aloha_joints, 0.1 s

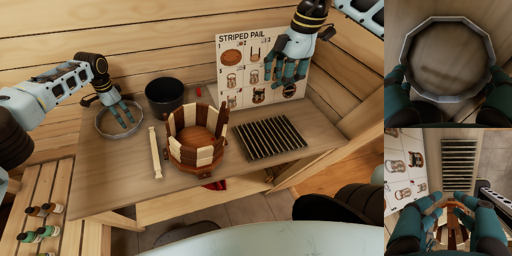R joints 113 74 -92 106 -78 107 34, 425 -352 1071, 0 0 -100, -100 0 0, 19, tips 18 -18 131, 19 18 131, -19 18 132, -19 -18 132. L joints 86 12 -102 40 97 -79 -123, 623 156 858, 0 1 -100, 87 49 0, 112, tips 19 80 122, 19 -80 122, -19 -80 122, -19 80 122. Torso joints 673. Base. Head -15 54. Camera 124 -21 1363, 56 -15 -81, -26 -96 0
[1.503, 0.217, -1.787, 0.702, 1.700, -1.374, -2.153, 1.00, 0.019, 0.080, 0.122, 0.019, -0.080, 0.122, -0.019, -0.080, 0.122, -0.019, 0.080, 0.122, 1.967, 1.286, -1.614, 1.858, -1.366, 1.859, 0.602, 0.17, 0.018, -0.018, 0.131, 0.019, 0.018, 0.131, -0.019, 0.018, 0.132, -0.019, -0.018, 0.132, 0.673, 0.000, 0.000, 0.000, -0.266, 0.948]

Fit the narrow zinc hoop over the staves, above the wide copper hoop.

[1.503, 0.225, -1.787, 0.712, 1.699, -1.372, -2.152, 1.00, 0.019, 0.080, 0.123, 0.019, -0.080, 0.122, -0.019, -0.080, 0.122, -0.019, 0.081, 0.122, 1.967, 1.284, -1.613, 1.861, -1.364, 1.859, 0.607, 0.17, 0.018, -0.018, 0.131, 0.019, 0.018, 0.131, -0.019, 0.018, 0.132, -0.019, -0.019, 0.131, 0.673, 0.000, 0.000, 0.000, -0.265, 0.948]
